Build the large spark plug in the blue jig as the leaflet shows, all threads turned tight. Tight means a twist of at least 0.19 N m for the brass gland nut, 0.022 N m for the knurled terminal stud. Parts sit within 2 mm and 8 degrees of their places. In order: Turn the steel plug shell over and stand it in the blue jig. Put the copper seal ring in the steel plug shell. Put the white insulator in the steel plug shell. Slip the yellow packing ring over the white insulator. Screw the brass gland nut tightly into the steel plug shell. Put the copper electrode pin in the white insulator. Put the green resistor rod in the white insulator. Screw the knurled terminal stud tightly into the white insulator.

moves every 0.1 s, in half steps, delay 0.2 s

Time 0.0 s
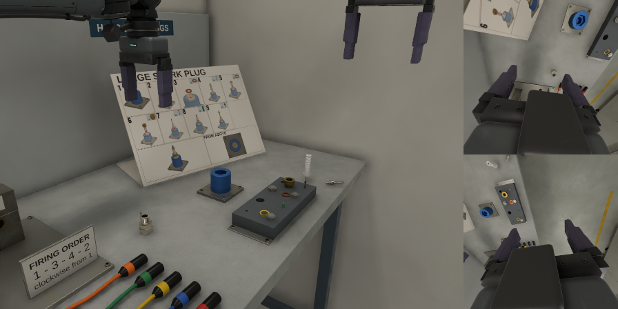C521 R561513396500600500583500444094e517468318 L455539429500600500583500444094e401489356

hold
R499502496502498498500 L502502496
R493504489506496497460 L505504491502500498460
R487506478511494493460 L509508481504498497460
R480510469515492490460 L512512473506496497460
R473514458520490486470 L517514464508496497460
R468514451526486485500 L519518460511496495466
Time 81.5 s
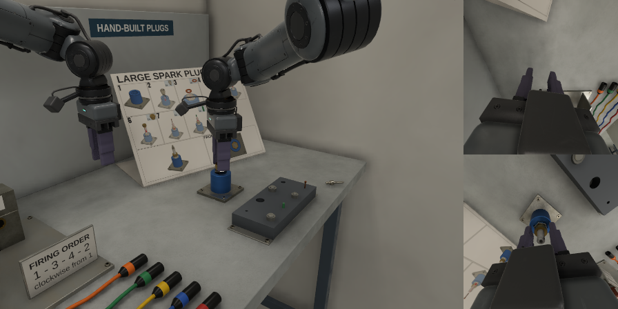C521 R493579438500600500527500404035e530497367 L428571425500600500569500428033e385484365

R500500500500440500500
R500500500500422500500
R500500500500410500500
R500500500500402500500e529474542
R500500500500400500500
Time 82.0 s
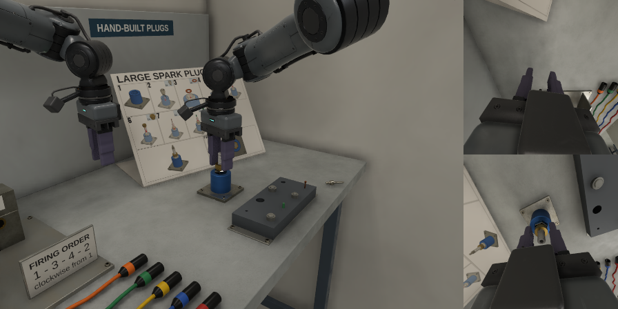C521 R493579438500600500572500431035e534494372 L428571425500600500569500428033e385484365

R502500500500400500500
R500500498498400502500
R500500500498400500500
R498498502500400500500
R500500500500400500500
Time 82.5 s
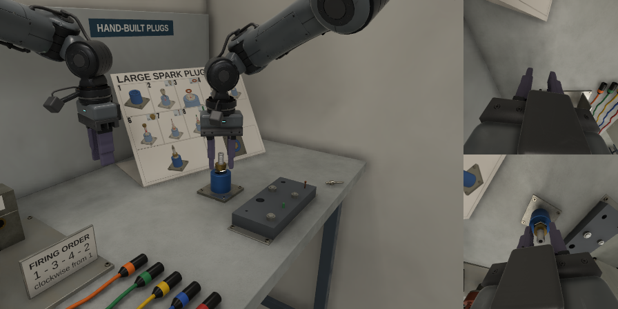C521 R493579438500600500598500520035e541487383 L428571425500600500569500428033e385484365

R500500500500400500500
R500500500500398500500
R500498500500398500500
R500500500500400500500
R498500500498400500500
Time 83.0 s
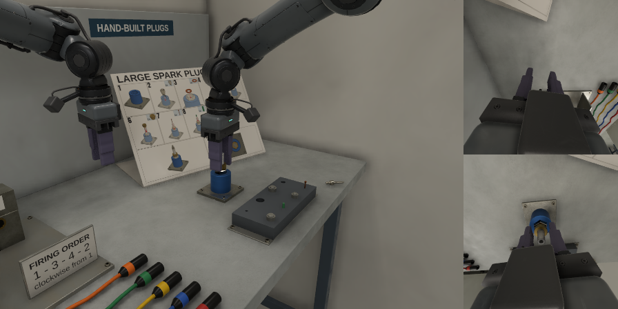C521 R493579438500600500530500595035e545479392 L428571425500600500569500428033e385484365

R500500500498400500500
R500498502500400500500
R500500500500398500500
R498500500500398502500
R500500500500400502500
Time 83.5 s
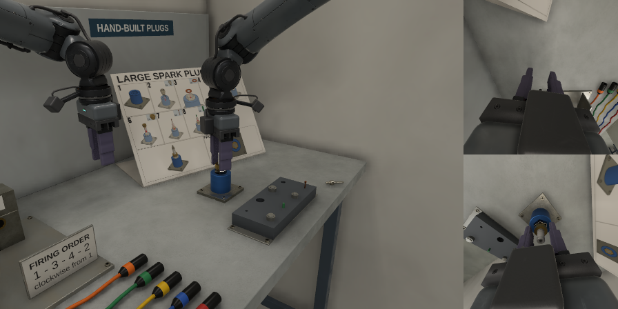C521 R493579438500600500439500579035e545473399 L428571425500600500569500428033e385484365

R502500500500400500500
R500500500500402500500
R498498500500410500500e495474524
R500500500500422500485
R500500500500442500500
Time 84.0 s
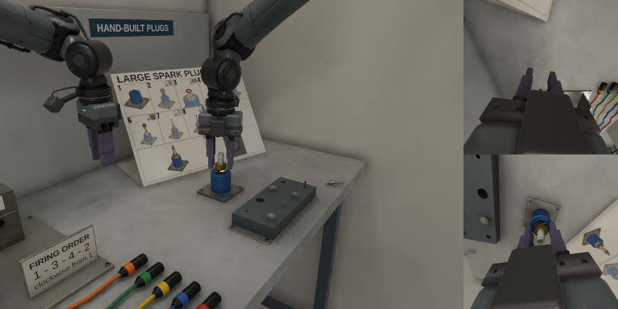C521 R493579438500600500400500506035e545468404 L428571425500600500569500428033e385484365

R500500498500462500500
R500500500500480500500
hold
hold
R500500500500518500500
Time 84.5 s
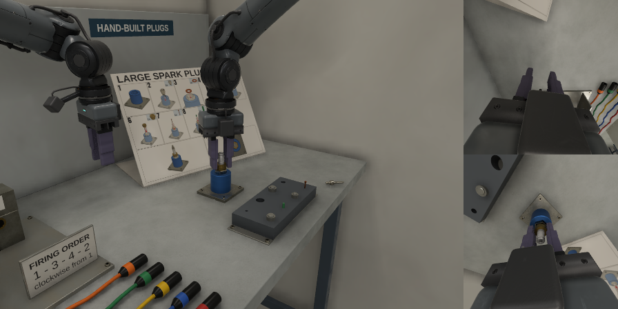C521 R493579438500600500406500466025e544464407 L428571425500600500569500428033e385484365

R500500500500540500500
R500500500500560500500
R500500500500578500500
R500500500500590500500
R500500500500596500500
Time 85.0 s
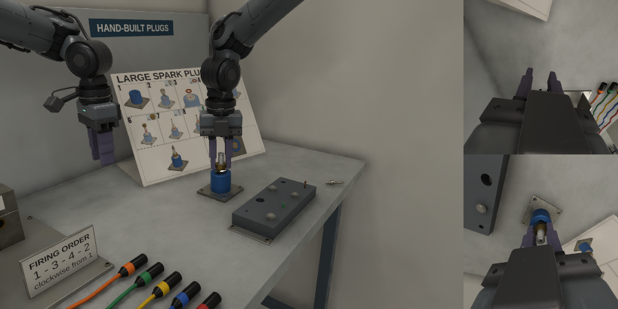C521 R493579438500600500400500500025e544466405 L428571425500600500569500428033e385484365

R500500500500600500500
R500500500500602500500
R500500500500602500500
R500500500500600500500
R500500500500600500500
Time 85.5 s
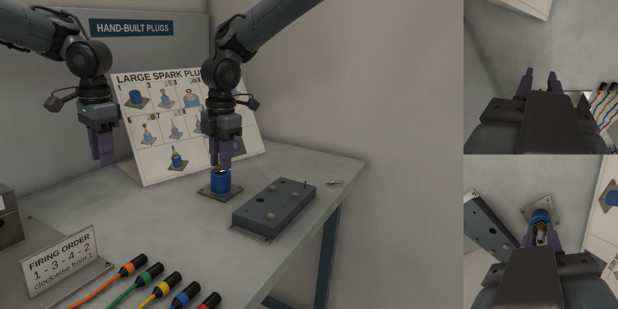C521 R493579438500600500441500581025e545473399 L428571425500600500569500428033e385484365

R500500500500600500500
R500500500500602500500
R500500500500602500500
R500500500500600500500
R500500502500600500500e493518479
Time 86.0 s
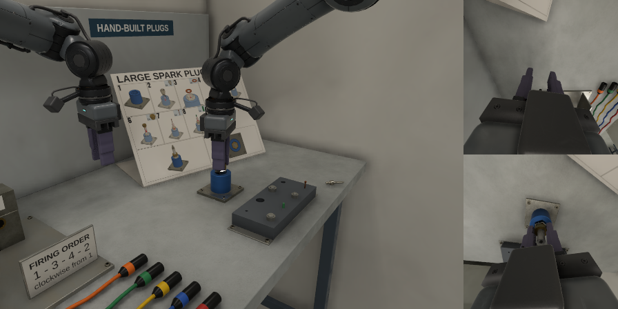C521 R493579438500600500534500594025e545479392 L428571425500600500569500428033e385484365

R500500502500602500500
R500500502500602500500
R500500500500600500500
R500500500502600500500
R500500500502602500500
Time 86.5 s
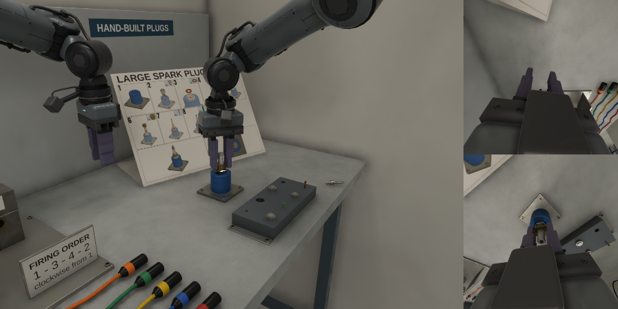C521 R493579438500600499597500526025e542485385 L428571425500600500569500428033e385484365

R500500500500602500500
R500500500500600500500
R500500500500598500500e476520467
R500500500500588502500
R500500500500576500510
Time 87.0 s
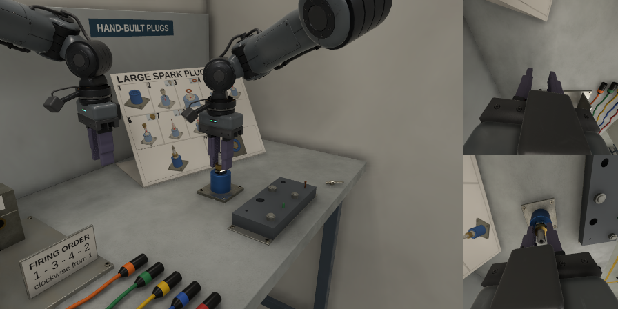C521 R493579438500600500569500428025e535493373 L428571425500600500569500428033e385484365

R500500500500558500500
R500500500500538500500
R502500500500520500500
R502500500500502500500
R500500500500482500500
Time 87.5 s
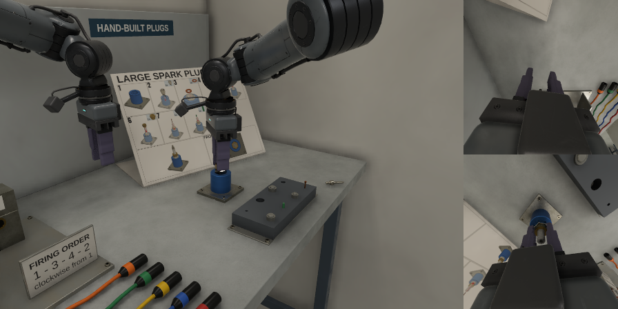C521 R493579438500600500528500404027e531496368 L428571425500600500569500428033e385484365

R498500502500462500500
R498500502500440500500
R500500500500422500500e527482538
R500500500500410502500
R502500500500404500500
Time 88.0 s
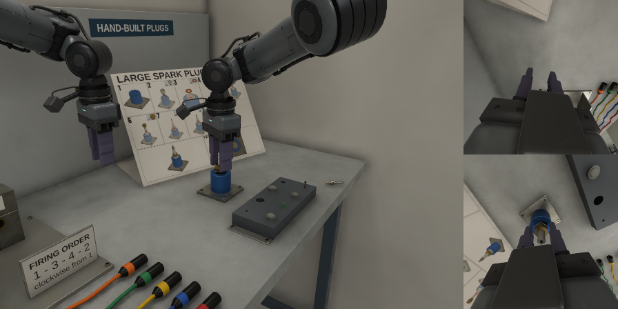C521 R493579438500600500559500419035e533495370 L428571425500600500569500428033e385484365

R500500500500400500500
R498500500498400500500
R500498500498400500500
R500498500500400500500
R500500500500400500500
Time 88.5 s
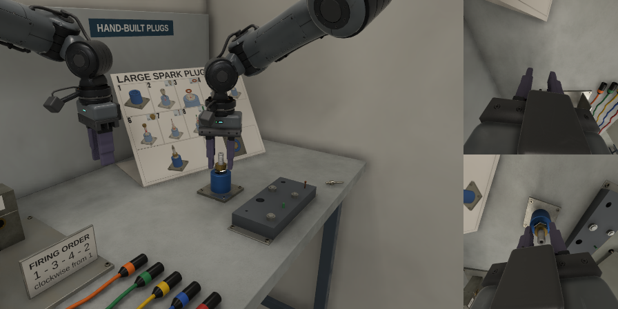C521 R493579438500600500600500500035e540488381 L428571425500600500569500428033e385484365

R500500500500400500500
R500500500500400500500
R500500500498398500500
R500500500498398500500
R500500502500400500500
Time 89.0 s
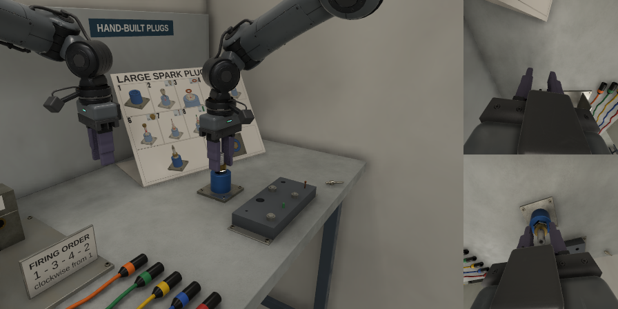C521 R493579438500600500557500582035e544482389 L428571425500600500569500428033e385484365

R500500500500400500500
R500498500500400500500
R500498500500398502500
R498500500500398502500e500472528
R500500500500400500500
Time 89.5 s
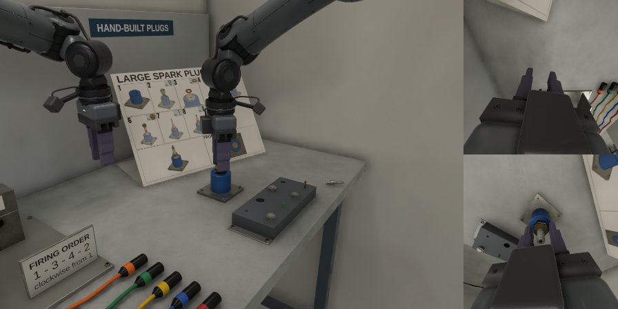C521 R493579438500600500464500593035e545476397 L428571425500600500569500428033e385484365

R500500500500400500500
R500500498500400500500
R500500500500402500500
R500500500500410500500
R500500500500422500485
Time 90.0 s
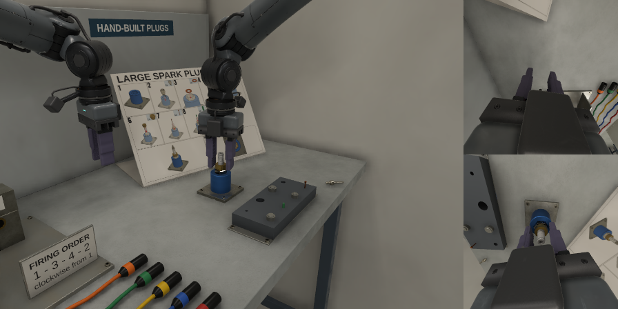C521 R493579438500600500403500523035e545469403 L428571425500600500569500428033e385484365

R500500500500442500500
R500500500500460500500
R500500500500480500500
hold
R500500500
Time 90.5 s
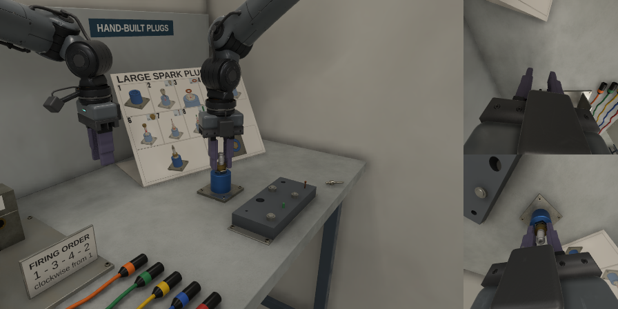C521 R493579438500600500406500466025e544465407 L428571425500600500569500428033e385484365

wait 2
R500500500500518500500
R500500500500538500500
R500500500500560500500
R500500500500578500500
R500500500500590500500
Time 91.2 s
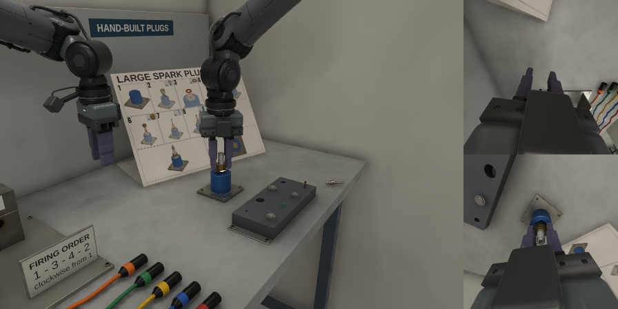C521 R493579438500600500400500493025e544466406 L428571425500600500569500428033e385484365

R500500500500596500500
R500500500500600500500
R500500500500602500500
R500500500500600500500
R500500500500600500500
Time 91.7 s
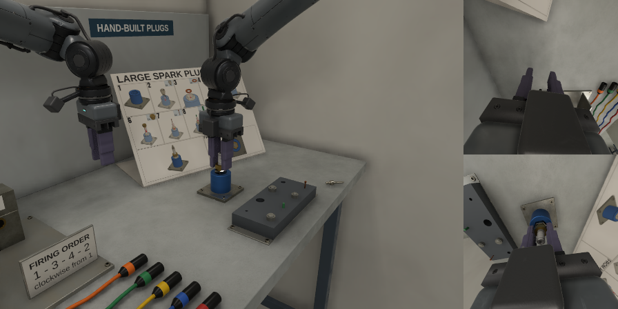C521 R493579438500600500434500575025e545473400 L428571425500600500569500428033e385484365

R500500500500602500500
R500500500500602500500
R500500500500600500500e497518479
R500500500500600500500
R500500500500600500500
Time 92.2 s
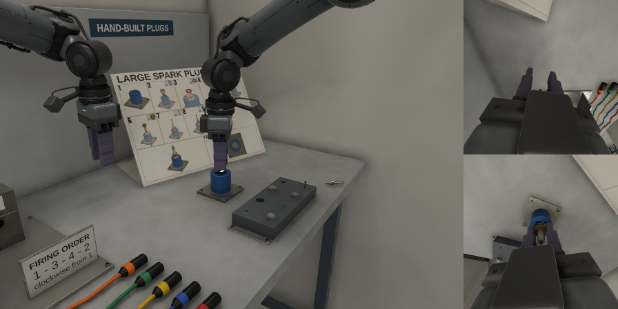C521 R493579438500600500524500597025e545479393 L428571425500600500569500428033e385484365

R500500500500600500500
R500500500500602500500
R500500502500602500500
R500500502500600500500
R500500500502600500500
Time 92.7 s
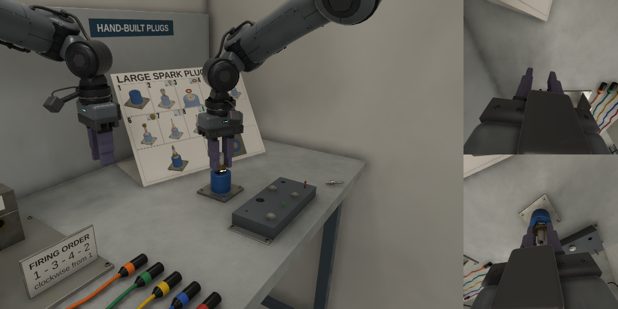C521 R493579438500600500590500544025e543484387 L428571425500600500569500428033e385484365

R500500500502602500500
R500500500500600500500e484522470
R500500500500600502500
R500500500500598500500
R500500500500590500500
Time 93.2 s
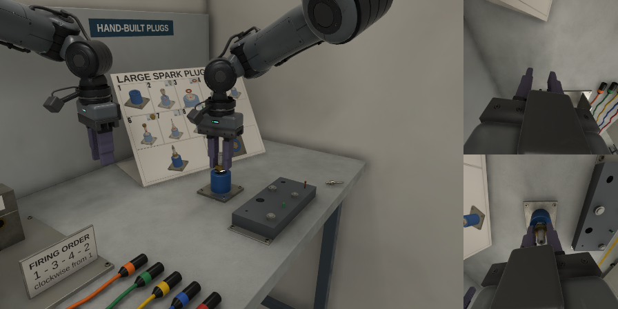C521 R493580438500600500587500451025e538491378 L428571425500600500569500428033e385484365

R500500500500578500510
R500500500500558500500
R500500500500538500500
R500500500500520500500
R500500500500502500500
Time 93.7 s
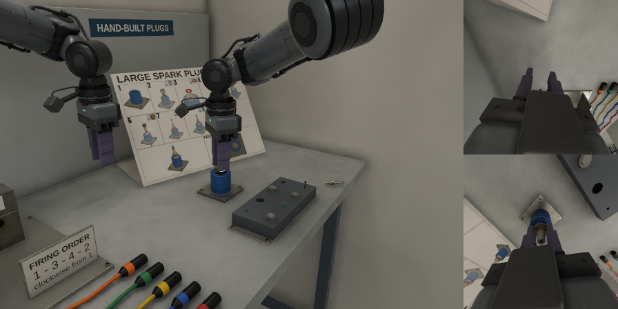C521 R493580438500600500533500405025e532496369 L428571425500600500569500428033e385484365

R500500500500482500500e511494511
R500500500500462500500
R500500502500440500500
R500500502500422500500
R500498500500410500500
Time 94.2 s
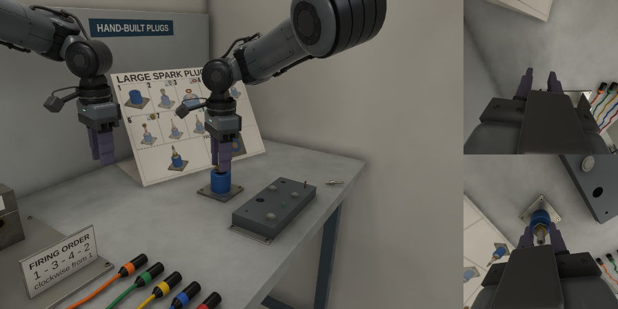C521 R493580438500600500546500411035e533495370 L429571425500600500569500428033e385484365

R500498500500404502500
R500500500498400502500
R500500500498400500500e521472543
R500500500500400500500
R502500500500400500500
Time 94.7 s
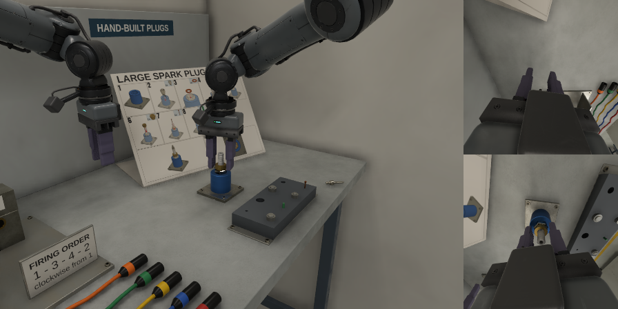C521 R493580438500600500598500481035e539490379 L428571425500600500569500428033e385484365

R500500500500398500500
R498500500500398500500
R500500500500400500500
R500500500500400500500
R500500500500400500500
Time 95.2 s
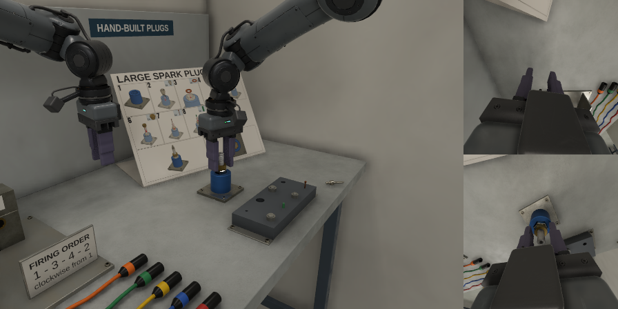C521 R493580438500600500564500577035e544482390 L428571425500600500569500428033e385484365

R500500500500400500500
R500498500500400500500
R500498500500400500500
R498500500500398500500
R500500500500398500500
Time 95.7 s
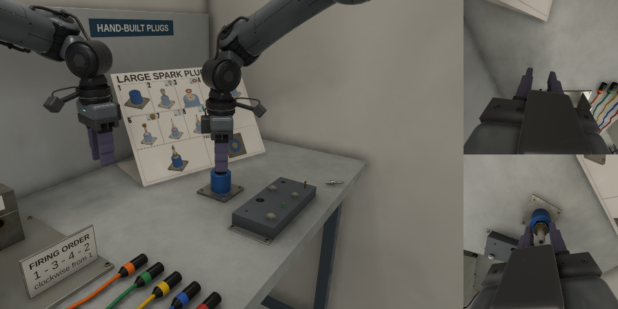C521 R493579438500600500483500599035e545477395 L428571425500600500569500428033e385484365

R500500500500400500500
R500500500500400500500
R500500500500400500500e492472527
R500500502500402500500
R500498502500410500500
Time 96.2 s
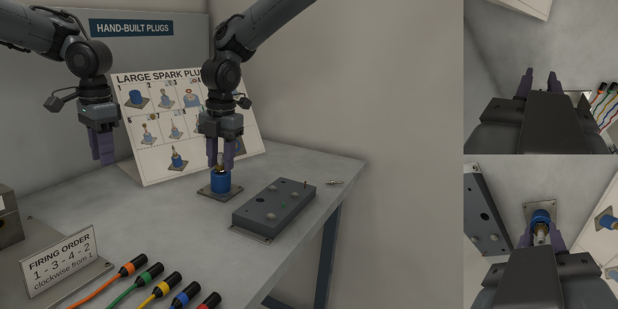C521 R493580438500600500409500541035e545470402 L428571425500600500569500428033e385484365

R500500498500422500481
R500500498500442500500
R500500500500460500500
R500500500500480500500
hold
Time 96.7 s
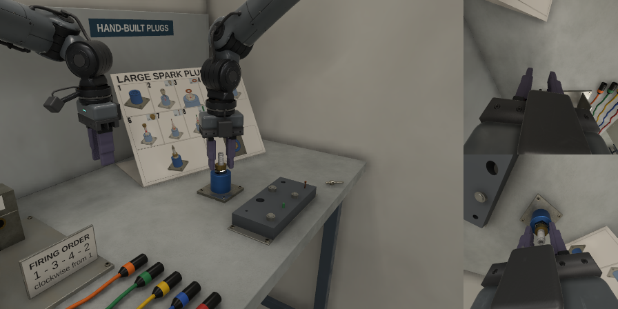C521 R493580438500600500404500471027e544464407 L428571425500600500569500428033e385484365

hold
R500500500500518500490
R500500500500540500500
R500500500500560500500
R500500500500576500500
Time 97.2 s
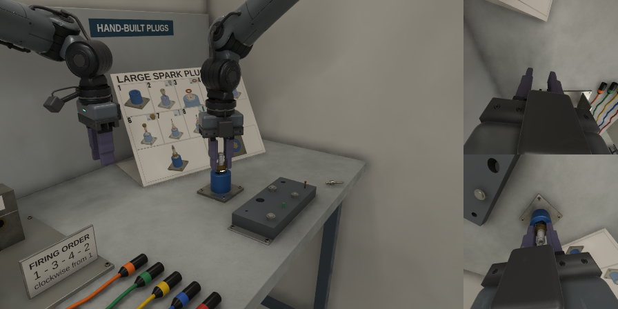C521 R493580438500600500403500475025e543464407 L428571425500600500569500428033e385484365

R500500500500590500500
R500500500500598500500
R500500500500600500500
R500500500500602500500
R500500500500602500500
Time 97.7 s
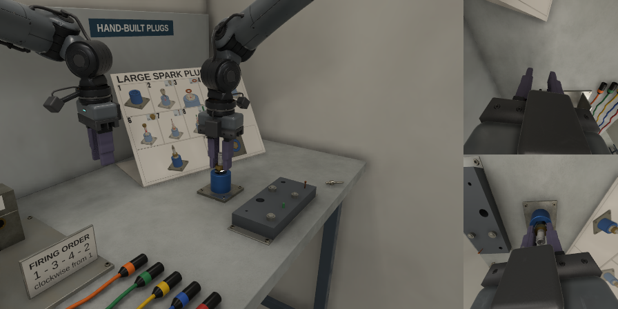C521 R493580438500600500415500553025e545470402 L428571425500600500569500428033e385484365

R500500500500600500500
R500500500500600500500
R500500500500602502500
R500500500500602502500
R500500500500600500500e494518481
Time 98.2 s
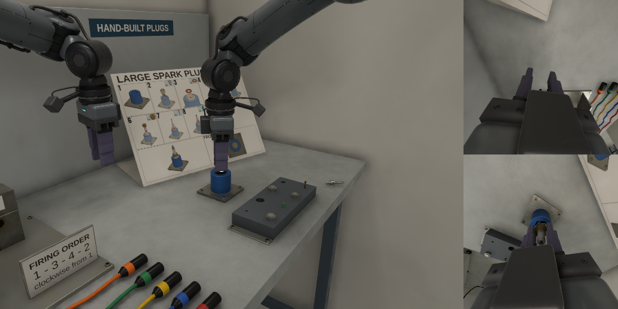C521 R493580438500600500495500600025e545476396 L428571425500600500569500428033e385484365

R500500500498600500500
R500500500500602500500
R500500500500602500500
R500500500500602500500
R500502502500602500500
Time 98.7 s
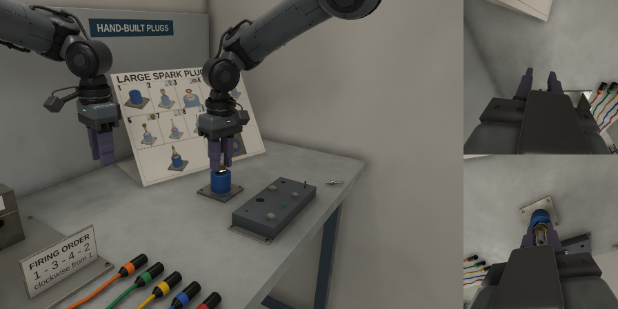C521 R493580438500600500579500561026e544482389 L428571425500600500569500428033e385484365

R500502500500604500500
R500502500500604500500
R500500500500602500500
R500500500500602500500
R500500500502600500500e481522463
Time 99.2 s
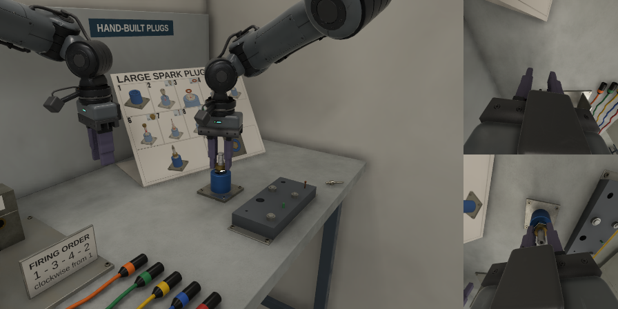C521 R493580438500600500595500469026e539489380 L428571425500600500569500428033e385484365

R500500500502590500500
R500502500500578500510
R500502500500560500509
R500500500500540500500
R500500500500520500500
